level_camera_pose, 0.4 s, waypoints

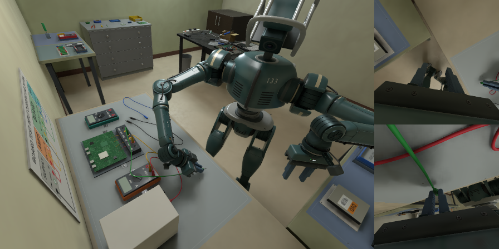R 101 675 465, 68 71 18, -26 0 97, 10. L 401 507 332, -2 99 -10, -99 -1 13, 46. Base. Camera 709, 4 66 75, 100 -6 0
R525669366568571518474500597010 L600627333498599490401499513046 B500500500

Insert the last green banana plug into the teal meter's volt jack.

R503638355537592507472503596000
